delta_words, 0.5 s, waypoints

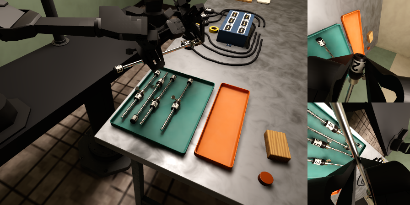R -4 391 590, 9 79 61, -45 -51 73, 9. L 179 387 700, 40 61 -68, 28 -79 -55, 22. Camera 587, 2 72 70, 100 -2 0

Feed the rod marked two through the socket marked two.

R right 5 away 2 close 9 L left 31 down 4 near 17 tipaway 0 close 10
